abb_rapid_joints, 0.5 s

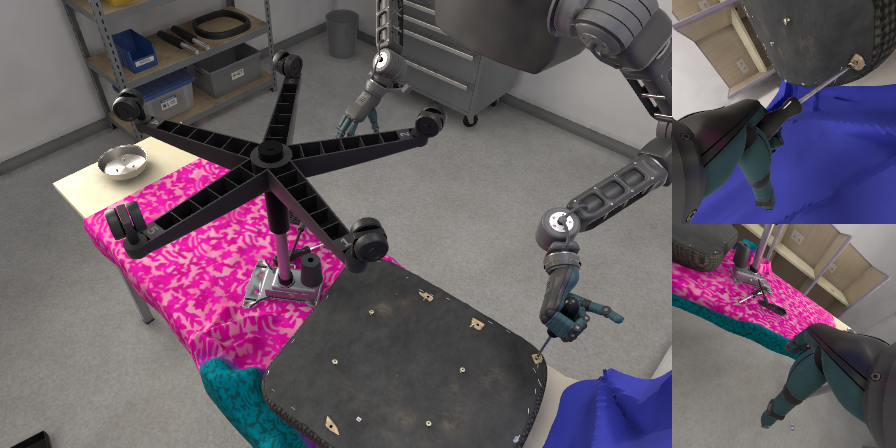R joints -66 56 -13 134 -37 -43 83, 162 -281 136, 0 0 -100, 100 0 0, 96, tips 15 -12 123, 21 106 124, 4 106 125, -13 107 122. L joints -45 28 7 120 -54 -56 6, 292 547 227, 3 98 -22, -97 8 21, 25, tips -23 5 113, 20 -36 72, 5 -34 71, -9 -28 66. Torso joints 537. Base. Camera 940 666 1023, -41 -57 -71, -81 59 0
T_ROB_R: MoveAbsJ [-65.8,56.4,-13.3,133.8,-37.1,-42.5,83.2], vmax, fine, tool0;
T_ROB_R: g_MoveTo 96.0;
T_ROB_R: Set_thumb [15.0,-12.1,123.0];
T_ROB_R: Set_index [21.1,105.7,124.2];
T_ROB_R: Set_middle [4.0,106.4,125.3];
T_ROB_R: Set_ring [-12.5,106.7,121.6];
T_ROB_L: MoveAbsJ [-45.4,28.1,6.7,119.8,-54.0,-56.0,5.5], vmax, fine, tool0;
T_ROB_L: g_MoveTo 25.1;
T_ROB_L: Set_thumb [-23.3,5.3,113.2];
T_ROB_L: Set_index [19.7,-35.7,71.6];
T_ROB_L: Set_middle [5.3,-33.8,71.4];
T_ROB_L: Set_ring [-8.8,-28.0,65.5];
Set_torso [536.6];
Set_base [0.0,0.0,0.0];

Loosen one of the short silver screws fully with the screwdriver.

T_ROB_R: MoveAbsJ [-65.8,56.5,-13.2,133.8,-37.1,-42.5,83.3], vmax, fine, tool0;
T_ROB_R: Set_thumb [14.9,-12.0,123.1];
T_ROB_R: Set_index [21.1,105.6,124.3];
T_ROB_R: Set_middle [3.9,106.3,125.3];
T_ROB_R: Set_ring [-12.6,106.7,121.6];
T_ROB_L: MoveAbsJ [-33.8,17.7,5.1,116.7,-55.8,-74.4,-0.1], vmax, fine, tool0;
T_ROB_L: g_MoveTo 25.2;
T_ROB_L: Set_thumb [-23.6,5.6,113.3];
T_ROB_L: Set_index [19.9,-36.4,69.3];
T_ROB_L: Set_middle [5.4,-34.3,69.5];
T_ROB_L: Set_ring [-8.8,-28.5,62.1];
Set_base [0.1,-0.1,0.0];
